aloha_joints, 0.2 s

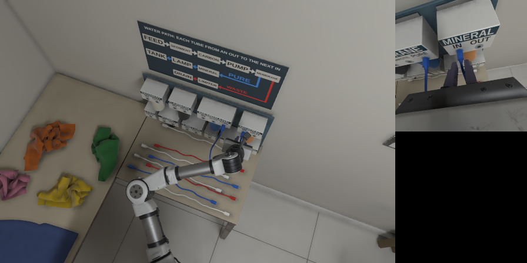R joints -40 102 72 105 114 80 -60, 845 -130 273, 72 -9 -69, -12 -99 0, 16. Torso joints 546. Base. Camera 301 -85 1535, 39 10 -91, 24 -97 -1
[-0.706, 1.784, 1.262, 1.840, 1.983, 1.398, -1.053, 0.15, 0.546, 0.000, 0.000, 0.000]

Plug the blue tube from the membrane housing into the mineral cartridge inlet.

[-0.707, 1.783, 1.262, 1.844, 1.988, 1.395, -1.056, 0.19, 0.546, 0.000, 0.000, 0.000]
